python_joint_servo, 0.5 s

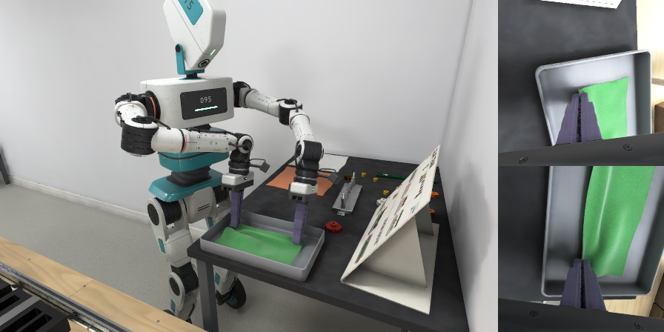R joints 87 23 -103 104 78 -88 63, 421 -110 26, 7 -20 -98, 32 -92 21, 3. L joints 83 2 -99 45 -77 60 -121, 617 -39 25, 12 -34 -93, 32 -88 36, 2. Torso joints 394. Base. Camera 1081 -645 538, -69 63 -35, 68 73 -3
right.servo_j([1.514, 0.402, -1.792, 1.812, 1.360, -1.539, 1.103])
right.gripper.move(0.003)
left.servo_j([1.444, 0.039, -1.725, 0.780, -1.352, 1.050, -2.120])
left.gripper.move(0.002)
torso.move(0.394)
base.move(0.000, 0.000, 0.000)

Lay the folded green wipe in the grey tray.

right.servo_j([1.511, 0.398, -1.788, 1.815, 1.360, -1.535, 1.110])
right.gripper.move(0.018)
left.servo_j([1.448, 0.048, -1.728, 0.791, -1.354, 1.056, -2.121])
left.gripper.move(0.017)
